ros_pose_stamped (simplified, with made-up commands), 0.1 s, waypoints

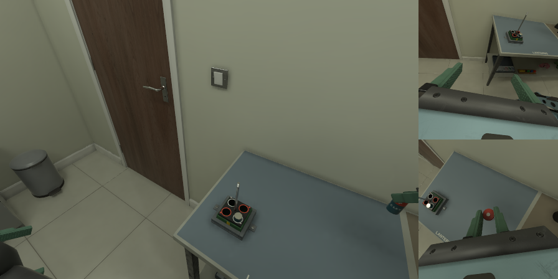R 552 -320 255, 53 28 -80, 47 -89 0, 24. L 201 448 199, 76 -37 -53, -45 -89 -3, 110. Base. Camera 134 28 629, 77 25 -58, 31 -95 0
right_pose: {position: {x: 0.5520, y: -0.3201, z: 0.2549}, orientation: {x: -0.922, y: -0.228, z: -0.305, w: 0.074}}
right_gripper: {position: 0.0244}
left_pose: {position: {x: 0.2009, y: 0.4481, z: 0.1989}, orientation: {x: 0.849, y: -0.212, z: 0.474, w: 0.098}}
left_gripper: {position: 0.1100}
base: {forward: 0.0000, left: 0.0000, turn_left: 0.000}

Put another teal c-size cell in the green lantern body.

right_pose: {position: {x: 0.5544, y: -0.2704, z: 0.2367}, orientation: {x: -0.899, y: -0.305, z: -0.298, w: 0.100}}
right_gripper: {position: 0.0145}
left_pose: {position: {x: 0.2010, y: 0.4475, z: 0.1992}, orientation: {x: 0.849, y: -0.212, z: 0.474, w: 0.098}}
base: {forward: 0.0002, left: -0.0006, turn_left: 0.000}
